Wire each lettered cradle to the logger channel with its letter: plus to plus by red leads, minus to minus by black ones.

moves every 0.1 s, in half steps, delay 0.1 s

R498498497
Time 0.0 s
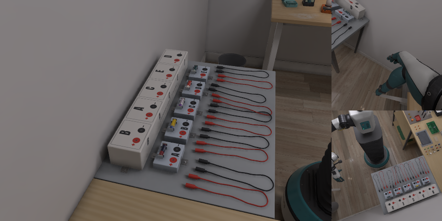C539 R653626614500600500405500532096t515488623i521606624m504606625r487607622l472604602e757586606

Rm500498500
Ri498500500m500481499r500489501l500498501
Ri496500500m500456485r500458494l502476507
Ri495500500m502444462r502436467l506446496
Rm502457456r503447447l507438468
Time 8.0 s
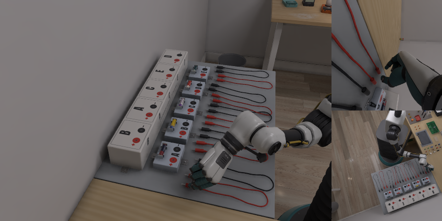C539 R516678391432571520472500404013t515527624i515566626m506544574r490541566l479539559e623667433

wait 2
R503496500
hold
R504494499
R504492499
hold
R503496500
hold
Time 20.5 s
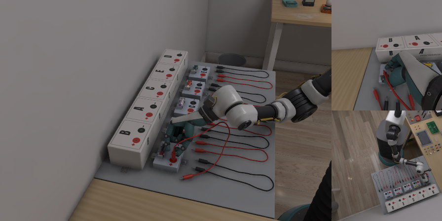C539 R503670414467574442414502552011t515528624i515566625m507543574r490540566l479539559e611662457

hold
hold
hold
R504496499t500504500i500495500
hold
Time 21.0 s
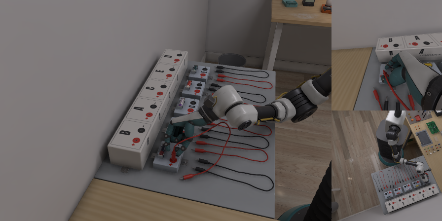C539 R503670414467574442414502552010t515529624i515565625m507543574r490540566l479539559e611662457

Rt500504500i500495500
R503496498t500504500i501495500
Ri501495500
Rt500504500i501495500
Rt500504500i500495500
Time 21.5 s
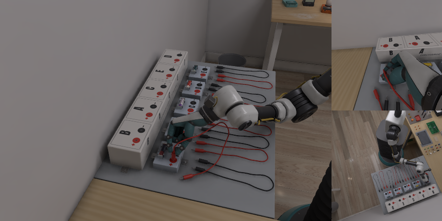C539 R503670414467574442414502552001t515535624i516557626m507543574r490540566l479539559e612662457

Rt500504500i500499500
R503500500t500501500i500498499
R502506499500498500500t501508498i502490497m500500499r500500499l500500499
R502512499502492499500m500500498r500500498l500500498
R501518502502486499500r500500497
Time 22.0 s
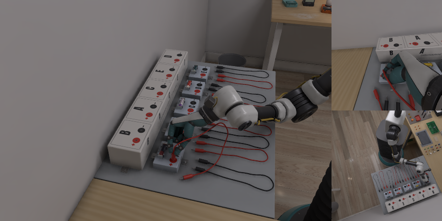C539 R503670414468574441413502549000t516537625i517555626m507543573r490540565l479539558e611662457

R502522503502478499500m500500498
R502526503500478497500r500501498
R506526501500502497500l500500499
R508526497502526496500
R507518493500524497500
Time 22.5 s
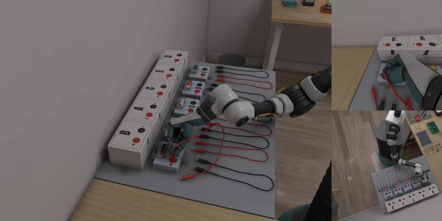C539 R503672414469573440412501547000t517537625i517555626m507543571r490541563l479539557e612662459

R506516495502512496500
hold
hold
hold
hold
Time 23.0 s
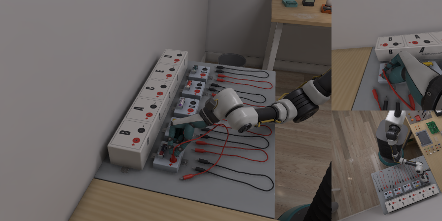C539 R503672414466573442414501552000t517537624i517555626m507543571r490541563l478539557e613662457

R503506498m500500499
R504496499t499504498i500494498m500501500
R507494507500500497500t499497499i499503499m500500502r500500502l500500502
R513490518t499491500i498510499m500500503
R522484531t499490500i498512499m500500503
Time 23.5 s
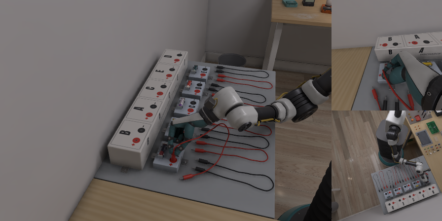C539 R504671416467574442414502552000t516535624i516557625m507543573r490541564l478539558e613662460

R528474542r500500502l501500502
R528460546i499504500
R526450543
R519462526
hold
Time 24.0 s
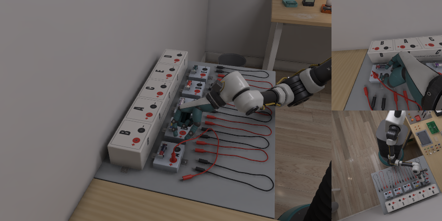C539 R510663426467574442414502552013t515527624i515567625m507544574r490541566l479539560e614658477

hold
hold
hold
hold
hold
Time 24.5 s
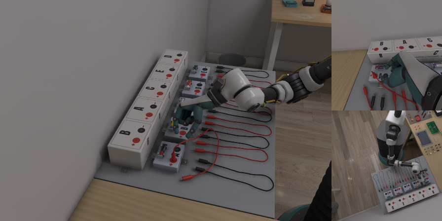C539 R510663426467574442414502552013t515527624i515567625m507544574r490541566l479539560e614658477

hold
hold
hold
R504496495507490500500
R505496489517478500500
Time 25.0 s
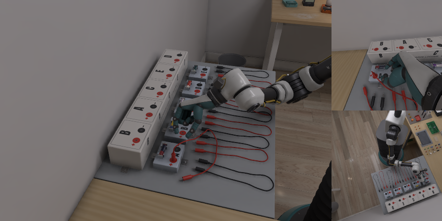C539 R510663425470576443412501548013t515527624i515567625m507544574r490541566l479539560e613657477

R507496483528464502500
R508496480534456503500
R508496477536450506500
R510496476537448508500
R510496476536446509500
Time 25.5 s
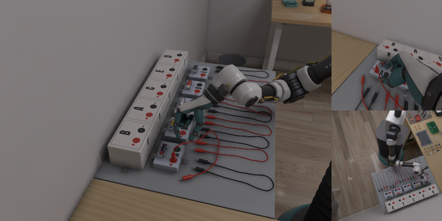C539 R512664421487591460401488506013t515527624i515567625m507544574r490541566l479539560e609656474

R511496477533446511500
R509498479532446514500
R509498479531446515500
R509498479529448516500
R509498479528446519500t500501500i500499500
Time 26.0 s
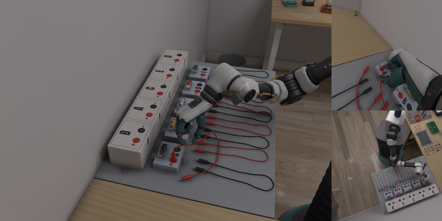C539 R514664417490597479410482461013t515527624i515567625m507544574r490541566l479539560e606655470

R509500479528446522500t501509498i502492498m500500498r500500499l500500498
R509500479526446523500t501516496i502485496m500500497r500500497l500500497
R509500479525446524500t500498501i500502501m499500501r500499500l499500500
R508502480524446527500i499507502l500500501
R506504478523446528500m500500502r500500502
